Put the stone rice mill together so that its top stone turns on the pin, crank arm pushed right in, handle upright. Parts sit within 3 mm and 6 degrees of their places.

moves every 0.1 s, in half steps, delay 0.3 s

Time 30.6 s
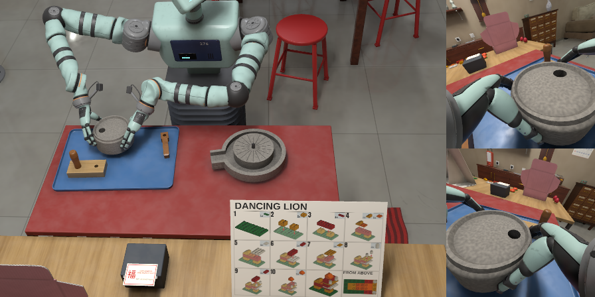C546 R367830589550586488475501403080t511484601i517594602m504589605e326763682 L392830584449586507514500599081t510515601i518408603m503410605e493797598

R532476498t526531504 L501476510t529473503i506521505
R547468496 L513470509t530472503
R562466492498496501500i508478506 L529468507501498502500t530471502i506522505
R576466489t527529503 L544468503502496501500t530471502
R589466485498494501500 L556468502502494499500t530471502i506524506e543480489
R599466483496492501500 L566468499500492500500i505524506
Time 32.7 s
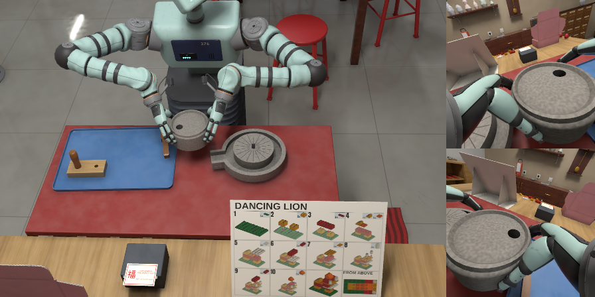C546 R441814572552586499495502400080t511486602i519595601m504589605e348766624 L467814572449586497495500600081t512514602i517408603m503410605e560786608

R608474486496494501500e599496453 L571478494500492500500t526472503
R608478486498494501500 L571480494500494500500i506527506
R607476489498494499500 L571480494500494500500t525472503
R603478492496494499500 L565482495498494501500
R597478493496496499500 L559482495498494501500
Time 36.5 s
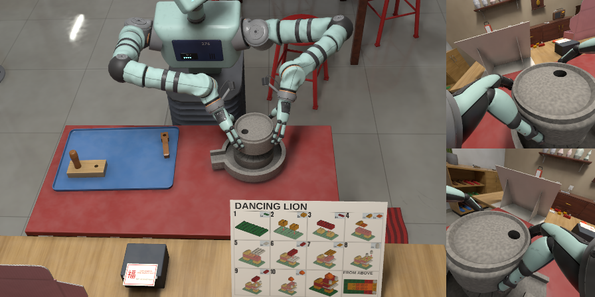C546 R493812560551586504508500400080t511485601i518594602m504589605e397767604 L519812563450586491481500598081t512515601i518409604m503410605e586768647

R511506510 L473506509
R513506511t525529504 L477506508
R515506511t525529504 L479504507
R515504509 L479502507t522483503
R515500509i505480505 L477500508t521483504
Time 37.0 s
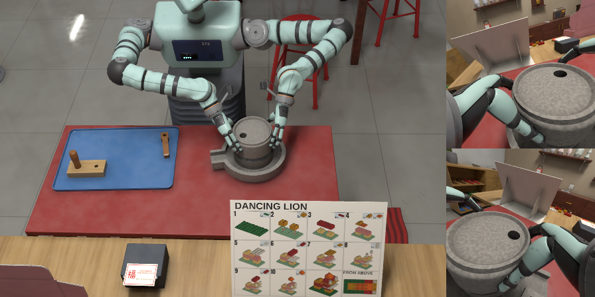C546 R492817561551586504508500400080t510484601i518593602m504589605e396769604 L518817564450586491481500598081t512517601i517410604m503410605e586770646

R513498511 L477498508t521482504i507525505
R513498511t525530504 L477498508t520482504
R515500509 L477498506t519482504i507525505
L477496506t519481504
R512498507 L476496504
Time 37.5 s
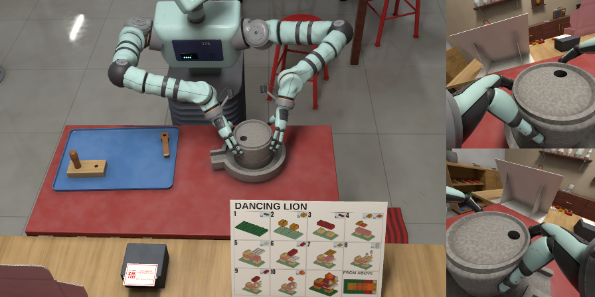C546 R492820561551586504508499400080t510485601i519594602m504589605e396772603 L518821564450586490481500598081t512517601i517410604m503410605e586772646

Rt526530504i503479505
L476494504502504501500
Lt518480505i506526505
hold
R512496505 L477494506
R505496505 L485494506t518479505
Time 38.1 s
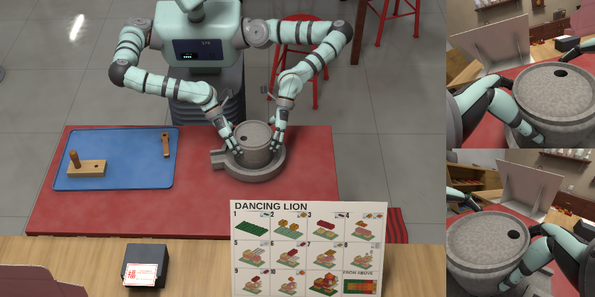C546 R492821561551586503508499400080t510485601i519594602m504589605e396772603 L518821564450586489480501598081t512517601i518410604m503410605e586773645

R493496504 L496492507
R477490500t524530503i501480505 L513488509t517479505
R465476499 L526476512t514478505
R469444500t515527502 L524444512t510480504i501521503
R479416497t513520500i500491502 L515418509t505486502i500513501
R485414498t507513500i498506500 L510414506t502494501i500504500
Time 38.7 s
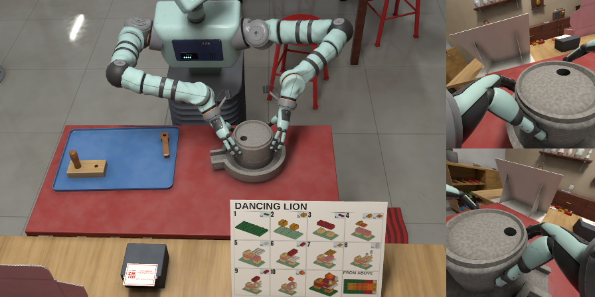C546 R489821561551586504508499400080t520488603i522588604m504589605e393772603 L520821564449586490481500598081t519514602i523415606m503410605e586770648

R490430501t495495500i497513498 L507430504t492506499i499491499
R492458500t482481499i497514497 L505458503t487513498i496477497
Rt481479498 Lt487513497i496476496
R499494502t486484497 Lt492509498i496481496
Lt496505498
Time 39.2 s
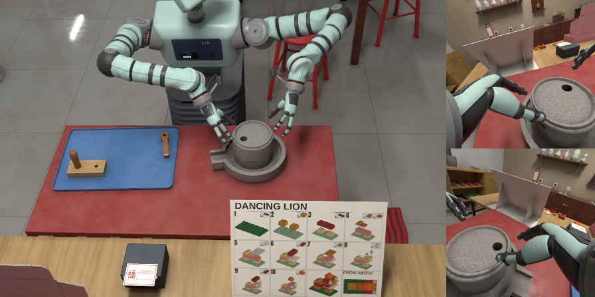C546 R484804560551586504508500400061t533512605i520581607m504589605e388762606 L526804566449586491482500598061t526497606i522436609m503410605e586762655

Rt497496499
hold
R495494503 L497494503
R493494504 L495494503
hold
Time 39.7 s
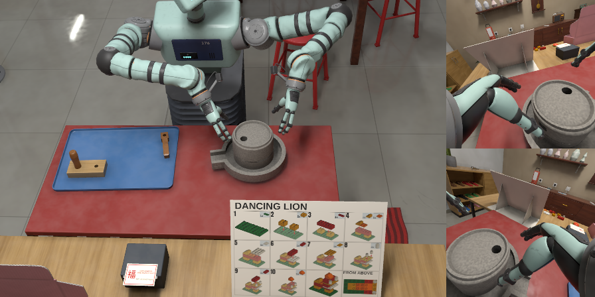C546 R483802560551586504508500400080t513490603i518589604m504589605e388761606 L526802566449586491482500598081t513511603i518412605m503410605e586762655

hold
hold
B500502501
B502510506
B504522514
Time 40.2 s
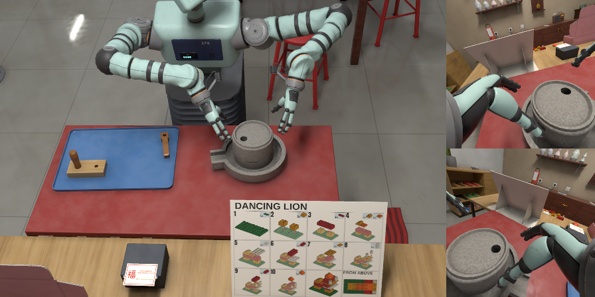C546 R483802560551586504508500400080t513489603i518589604m504589605e387761607 L525802566449586491482500598081t513511603i518412605m503410605e586762655

B506535522
L513502501 B508547528
B509554533
B509557535
B509557535
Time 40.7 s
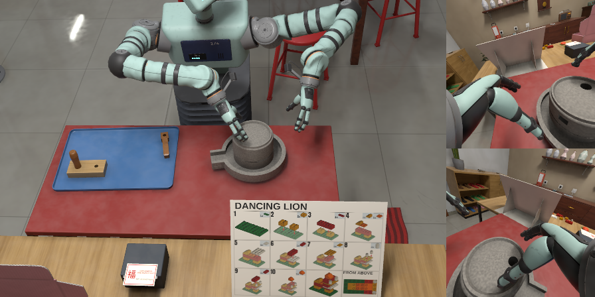C546 R501802559551586507513500401080t513489603i518589604m504589605e401761601 L543802567450586488477500597081t513511603i518412605m503410605e597762658

B508553532
B507545528
B506534521
R490496503 B504520513
hold
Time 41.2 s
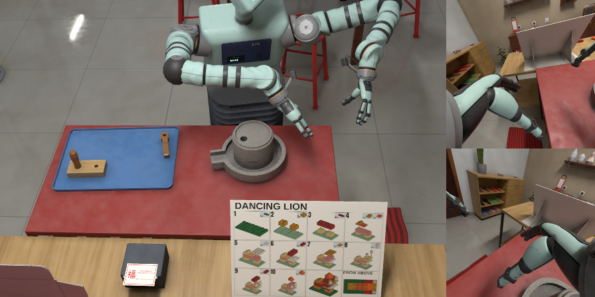C546 R551802560549586513525500403080t513489603i518589604m504589605e444761589 L592802573451586482465500594081t513511603i518412605m503410605e632762670

hold
hold
hold
hold
hold
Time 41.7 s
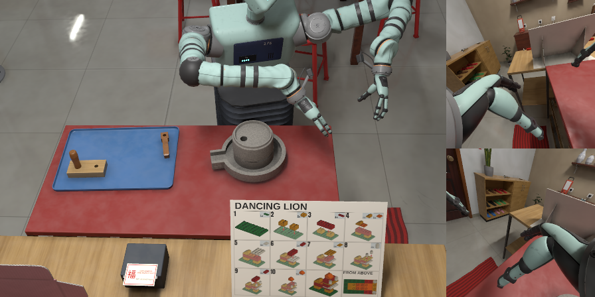C546 R561802561549586515528500404080t513489603i518589604m504589605e458761586 L601802575453586480462500592081t513511603i518412605m503410605e643762675

hold
hold
R473488507499508502500t500504501i500496501m500496500
R449484511500518506500t500509501i500491501m500490500
R428486517501526510500t500511501i500488501m500487500
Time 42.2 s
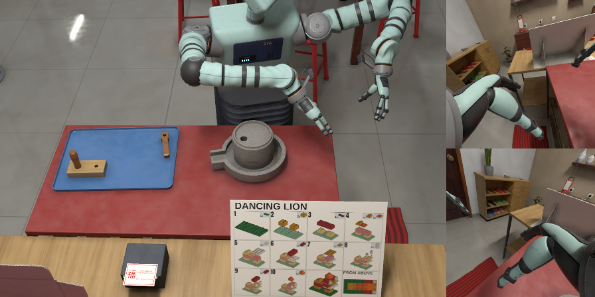C546 R562802561549586515528500404080t513489603i518589604m504589605e459761586 L602802575452586480462500592081t513511603i518412605m503410605e643762675

R412492519500532515500t500513500i500488500m500488500
R404496519500534515500t500512500i500490500m500488500
R400498520500534515500t500512500i500489500m500488500
R400502520500534516500t500503500i500497500m500495500
R400502520503534518500t500506500i500497500m500499500
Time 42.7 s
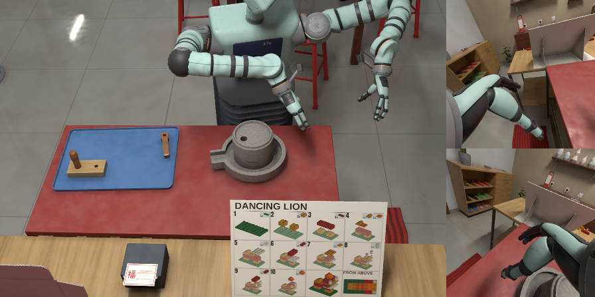C546 R544800564544590504507501400060t513502604i518575606m504576605e450753589 L602802575452586480462500592081t513511603i518412605m503410605e642762675

R400504520505536517500t500502500i500498500m500498500
R399506518504536515500t500504500i500495500m500495500
R399506518506536515500t500504500
R399508518506536515500t500504500m500499500
R401510517506536517500t500501500m500499500
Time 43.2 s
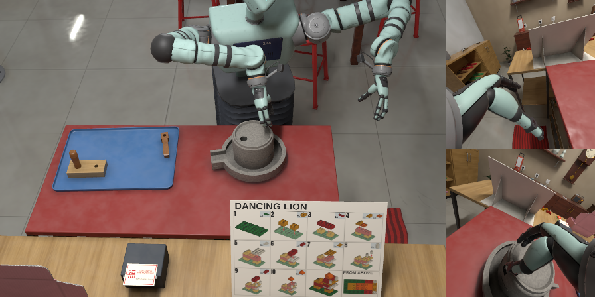C546 R517801569531595492474501403044t513511605i518568606m504568605e437744595 L602802575452586480462500592081t513511603i518412605m503410605e642762675

R401510517508536516500t500502500i500497500m500499500
R399510518510534514500t500501500i500499500m500499500
R399512518509536512500
R399514518509536512500
R401514517511536512500
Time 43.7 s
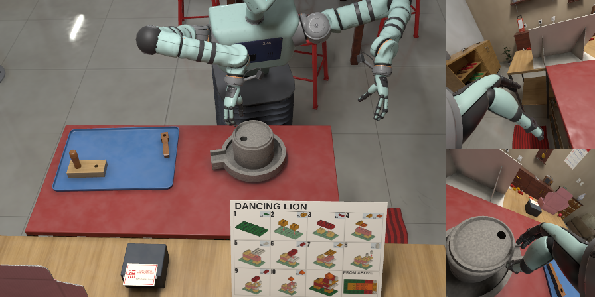C546 R489804573516598490444501417036t513515605i518563606m504564605e426740603 L602802575452586480462500592081t513511603i518412605m503410605e642762675

R401516517511536512500
R401518517512536513500
R401518516513536511500
R401520516513536509500
R403524517514534507500
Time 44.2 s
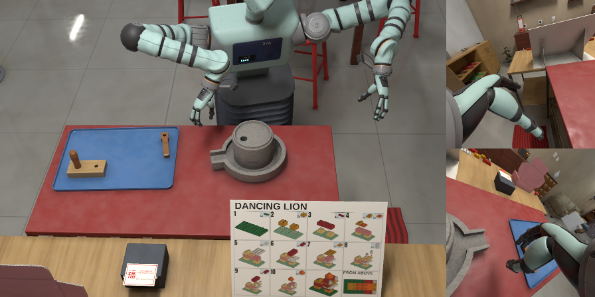C546 R462809578504600496420501440035t513515605i518563606m504564605e412742611 L602802575452586480462500592081t513511603i518412605m503410605e642762675

R405528516514534507500
R408536514512534507500
R421540512512532507500
R445542510510526506500 L501498502
R469540506507516504500
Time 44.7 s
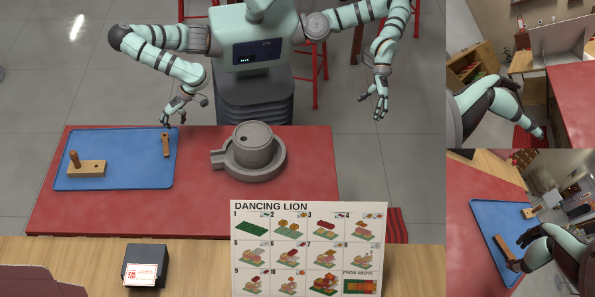C546 R436816582499600509405502470035t513515605i518563606m504564605e398749621 L602802575452586480462500592081t513511603i518412605m503410605e642762675

R486522504502508501500
R497504503
hold
hold
hold
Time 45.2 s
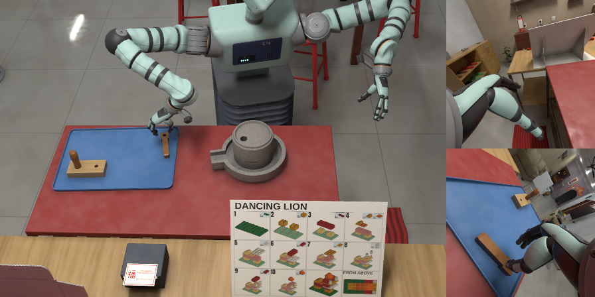C546 R425826584499599515401501487035t513515605i518563606m504564605e395754623 L602802575452586481462500592081t513511603i518412605m503410605e643762675

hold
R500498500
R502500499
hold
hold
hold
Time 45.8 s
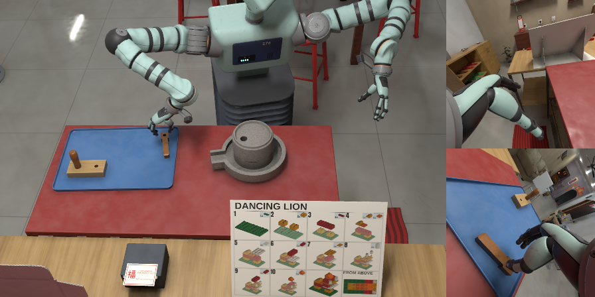C546 R425826584498599515401501486035t513515605i518563606m504564605e395754622 L602802575452586481462500592081t513511603i518412605m503410605e643762675

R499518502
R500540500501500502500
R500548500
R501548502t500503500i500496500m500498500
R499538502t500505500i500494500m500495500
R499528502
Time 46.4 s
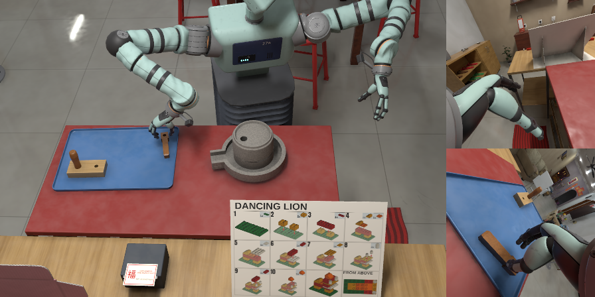C546 R426831584498599515401500486035t513515605i518563606m504564605e396755620 L602802575452586480462500592081t513511603i518412605m503410605e643762675

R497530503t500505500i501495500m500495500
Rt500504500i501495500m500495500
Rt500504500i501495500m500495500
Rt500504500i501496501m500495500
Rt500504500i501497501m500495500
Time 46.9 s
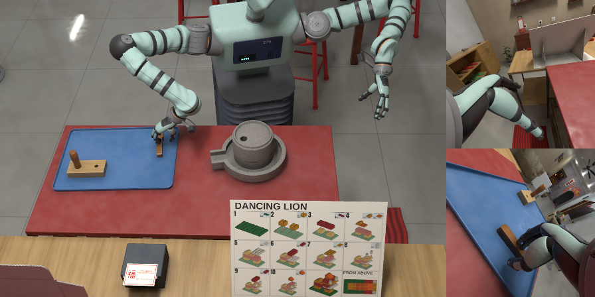C546 R426837583495599513401497487028t513520605i517563605m504559605e398757615 L603802576452586480462500592081t513511603i518412605m503410605e643762674

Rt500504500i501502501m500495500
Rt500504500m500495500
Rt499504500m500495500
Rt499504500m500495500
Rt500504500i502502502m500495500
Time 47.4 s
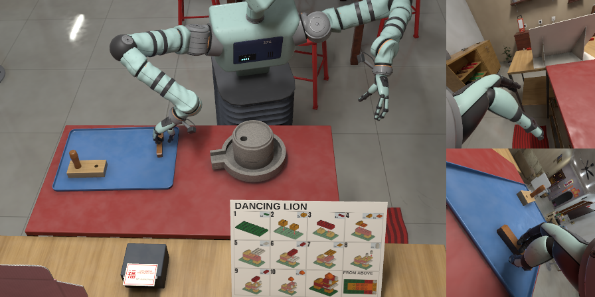C546 R426837583494599513401496487019t513526605i516563604m504551605e398757615 L603802576452586480462500592081t513511603i518412605m503410605e643763674

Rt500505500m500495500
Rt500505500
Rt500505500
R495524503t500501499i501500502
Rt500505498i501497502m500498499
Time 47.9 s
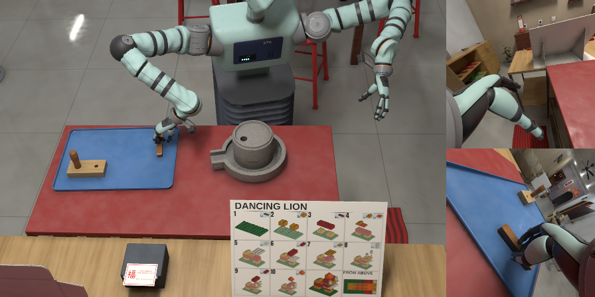C546 R426837583494599513401496486010t513531605i516564603m504544605e398757615 L603802576452586480462500592081t513511603i518412605m503410605e643763674

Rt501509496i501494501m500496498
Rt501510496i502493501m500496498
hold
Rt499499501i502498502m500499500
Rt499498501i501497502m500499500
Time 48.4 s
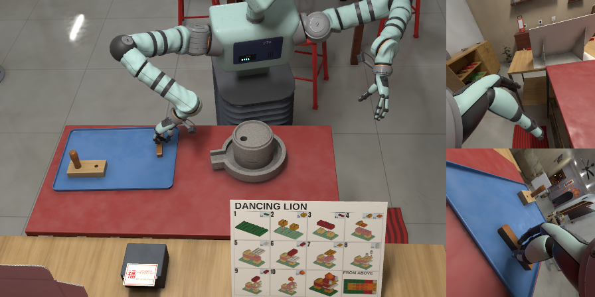C546 R426837583494599513401496486003t513537603i516564603m504542605e398757615 L603802575452586480462500592081t513511603i518412605m503410605e643762674

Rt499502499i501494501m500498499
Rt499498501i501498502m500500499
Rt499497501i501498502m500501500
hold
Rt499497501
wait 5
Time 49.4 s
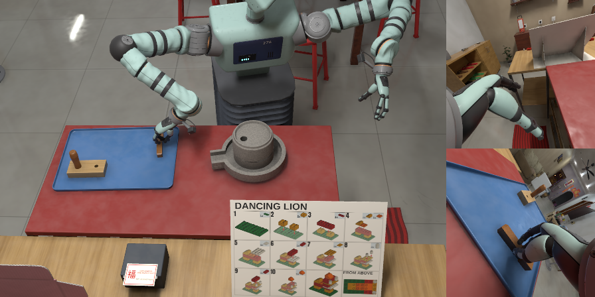C546 R426837583494599513401496487000t514540603i516564603m503540604e398757615 L603802576452586480462500592081t513511603i518412605m503410605e643762674

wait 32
R495514505
R495502505
R495492503t499492501i501499501m500506501
R497482505t499483502m500517502
R497474505501502496500t499478502i501502500m499521502
R495472505501504498500t499481501m500514500
R487476507502506499500m500511499
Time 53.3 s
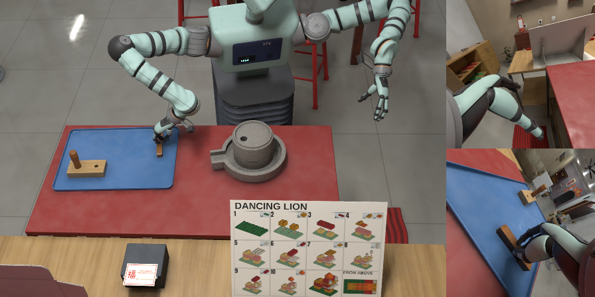C546 R425836583496599515401499486002t514537603i517562605m503542604e397757617 L602802575452586481462500592081t513511603i518412605m503410605e643762674

R479484507500506500500
R477492508500506500500
R478496510
R487496505500502500500
hold
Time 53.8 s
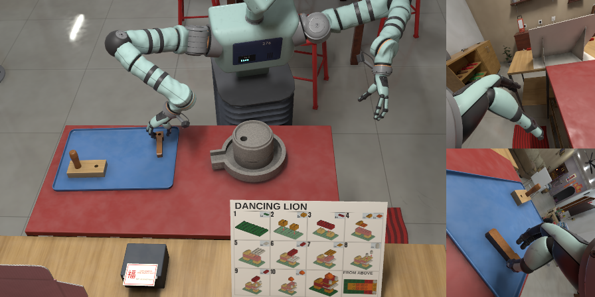C546 R422830585499599515400500491035t512516605i518564605m503563605e394756622 L602802575452586480462500592081t513511603i518412605m503410605e642762675

hold
hold
R496516501
R494532502
R496538501500502500500
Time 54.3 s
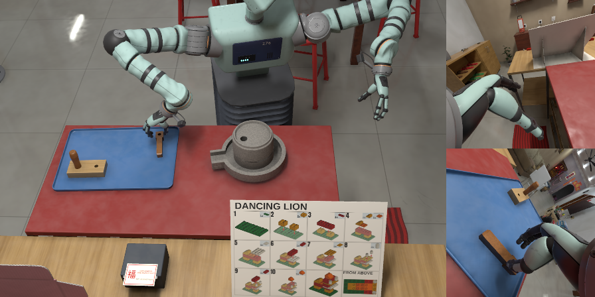C546 R420830585499599516400500492036t512515604i518564605m503564605e392756625 L602802575452586480462500592081t513511603i518412605m503410605e642762675

R498536501t500504500i500498500m500498500
R501528502t500506500i500496500m500496500
R501518502m500496500
R499508502t500505500i500496500m500496500
Rt500504500i500496500m500496500
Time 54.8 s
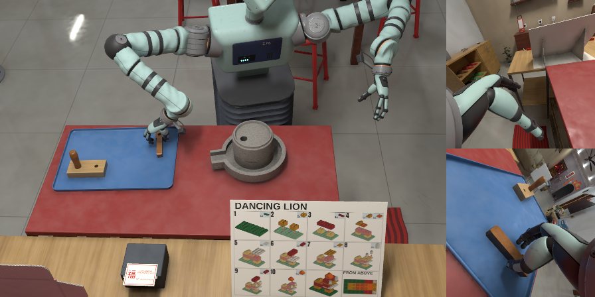C546 R420839585499599516400500493034t512517605i518563605m503563605e394758621 L602802575452586480462500592081t513511603i518412605m503410605e642762675

Rt500504500i500496500m500496500
Rt500504500i500496500m500496500
Rt500504500i500496500m500496500
Rt500504500i500496500m500496500
Rt500501499i499500500m500501500
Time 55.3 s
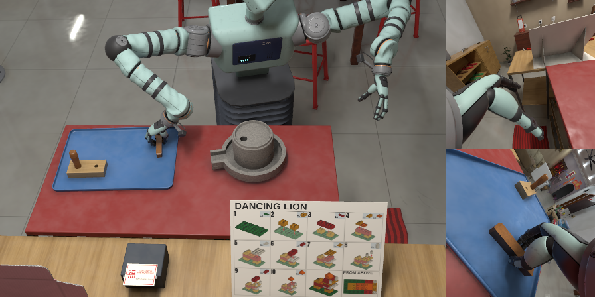C546 R420841585499599516400500493020t513524605i518557605m503557605e394759620 L602802575452586480462500592081t513511603i518412605m503410605e642762675

Rt501505498i500498499m500500499
Rt501510497i500496499m500498499
Rt501511497i500494498
Rm500496499
Ri499493498
R501496502
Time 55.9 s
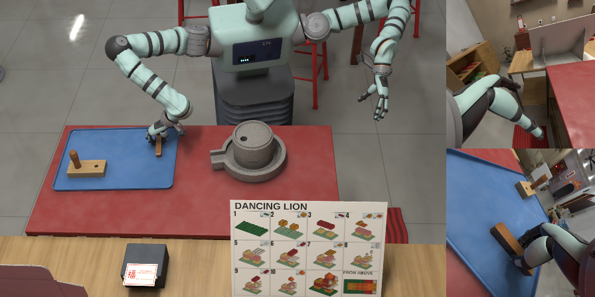C546 R420841585499599516400500493017t513526604i518555605m503556605e394759620 L602802575452586480462500592081t513511603i518412605m503410605e642762675

R501482502
R502462501500504500500
R511440503500510500500
R524426506500516500500
R545422507501520502500
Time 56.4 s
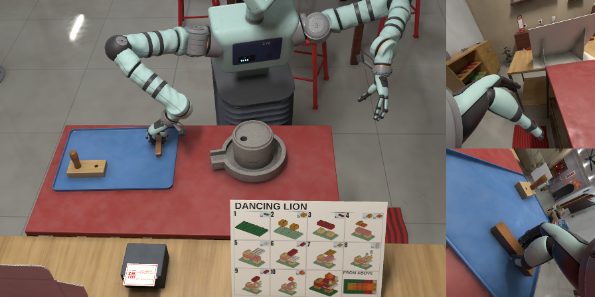C546 R420839585499599516400500493016t513527604i517555605m503555605e394759621 L602802575452586481462500592081t513511603i518412605m503410605e642762675

R566424508501522502500
R581434510500522500500
R588444512500522500500
R594454511502522499500
R596460510502524499500
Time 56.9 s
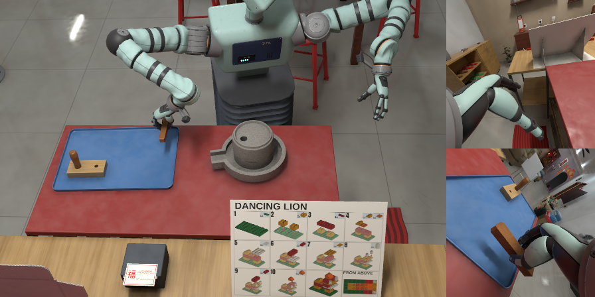C546 R430820586501599515400500508016t513527604i517555605m503555605e398752619 L602802575453586480462500592081t513511603i518412605m503410605e643762675

R598466512501524498500
R601472513501522498500
R602476511500522500500t499509498e576498451
R602480511499524498500e579504455
R602484511501524498500e576512458
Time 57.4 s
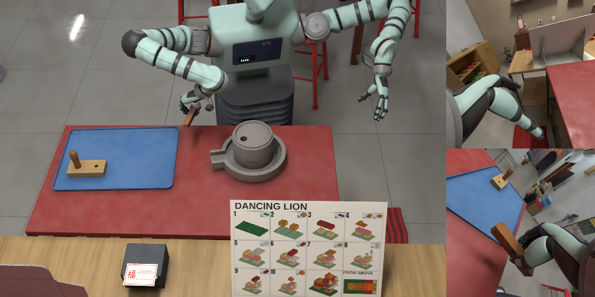C546 R456808588504599515404499530016t513527604i517555605m503555605e414746606 L602802575452586481462500592081t513511603i518412605m503410605e642762675

R602486511501522498500e578520459
R603490508499522498500
R603494508499524498500
R603496508499524498500
R603498506499522498500
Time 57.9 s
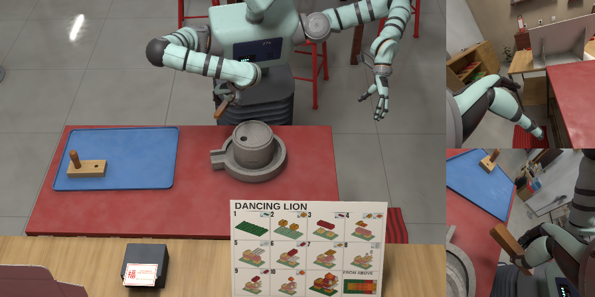C546 R484803591507599514413499549016t512526604i517554605m503555605e435747594 L602802575452586480462500592081t513511603i518412605m503410605e643762675

R603502506501522498500
R602506504499524496500
R601510500499524496500t502510497i500495499
R599516499499522498500
R595528492499522498500
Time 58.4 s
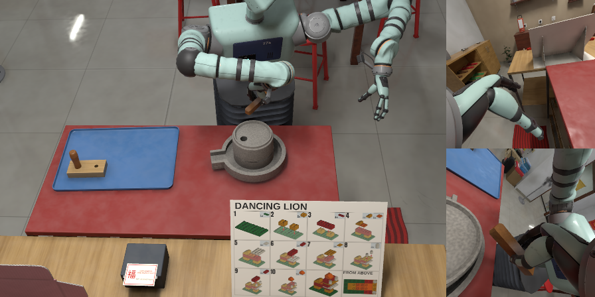C546 R514803592509599512425499566016t511526605i517554605m503555605e459754588 L602802575452586480462500592081t513511603i518412605m503410605e643762675

R584540482499524498500
R543552468498524499500
R500558459497520497500
R472546464497514497500
R463526477498510499500
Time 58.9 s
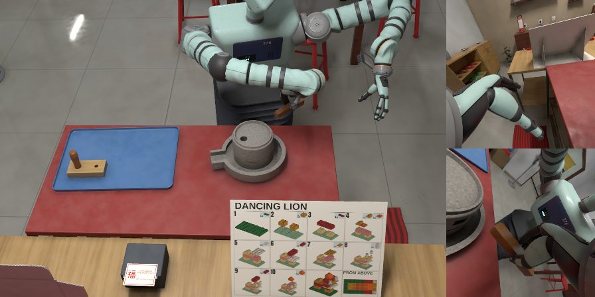C546 R541809589511599510441498581016t513527604i517555605m503555605e484763591 L602802575452586480462500592081t513511603i518412605m503410605e643762675

R477508490
hold
R499498504500500500500
hold
hold
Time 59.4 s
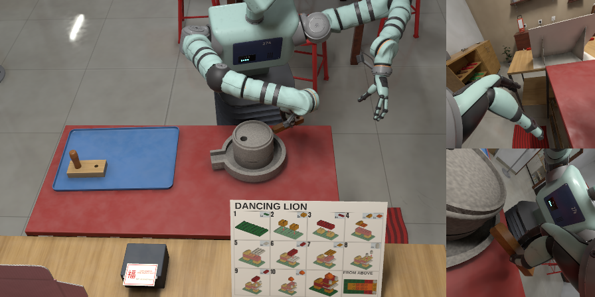C546 R537819580513599507452500588016t513527604i517555605m503555605e479770588 L602802575452586481462500592081t513511603i518412605m503410605e643762675

hold
R495498503t500509497i500494498
hold
R495496503
hold
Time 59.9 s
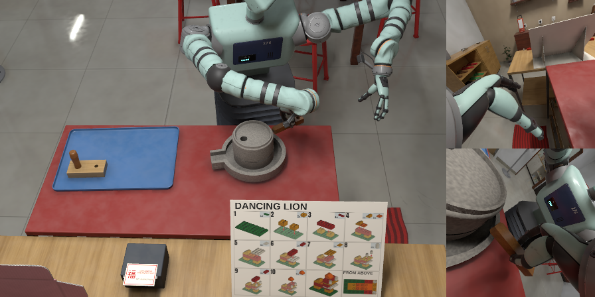C546 R537820580513599507452500588016t513527604i517555605m503555605e479770588 L602802575452586481462500592081t513511603i518412605m503410605e643762675

hold
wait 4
R496498501
R493496498499502498500
R489496497501502498500
R489496497
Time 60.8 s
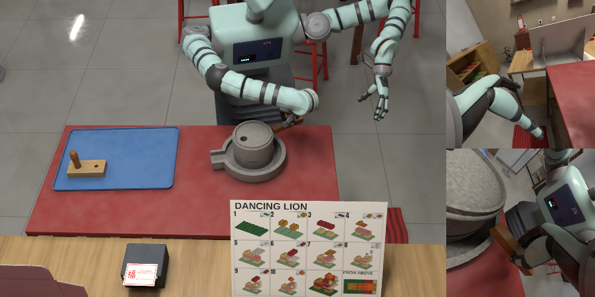C546 R536819580513599507452500588016t512526604i518555605m503555605e479770587 L602802575452586480462500592081t513511603i518412605m503410605e643762675

R488496495501502498500
R488496495
R487496497
R487496499
R487498499
